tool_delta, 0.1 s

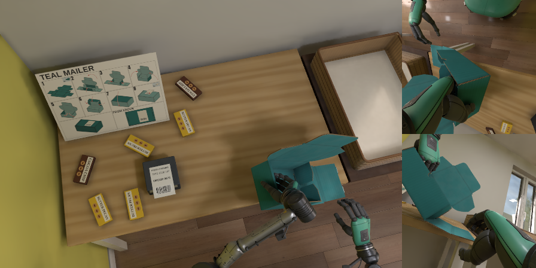R 502 1306 225, -38 52 77, 5 -82 58, 50, tips 15 15 124, 21 79 125, 4 79 125, -13 80 122, -27 82 109. L 210 1139 279, -62 50 61, -65 -76 -2, 3, tips 16 -39 123, 19 -58 125, 4 -56 124, -12 -52 120, -27 -55 109. Base. Camera 2121, 0 93 37, 100 0 0

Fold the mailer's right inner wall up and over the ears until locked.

R490470517473490487501t500500500i500499500m500499500r500500500l500500500 L500500500500500500497t502465480i501523489m500507496r500501500
